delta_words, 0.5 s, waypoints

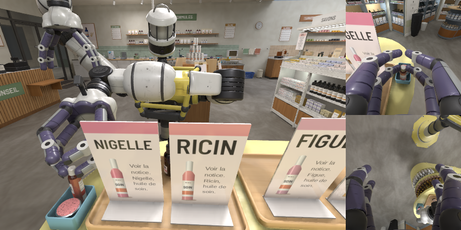R -490 75 838, 0 100 0, 99 0 11, 202, tips 29 -117 235, 29 116 235, -29 116 235, -29 -116 235. L -243 244 311, 5 39 -92, -100 1 -5, 7, tips 29 17 233, 29 -16 232, -29 -19 234, -29 19 234. Camera 378, 0 38 92, 100 1 0

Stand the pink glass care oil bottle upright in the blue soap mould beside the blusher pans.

R right 0i500500500m500500500r500500500 L right 0 open 13t500513501i500488501m500492500r500508500
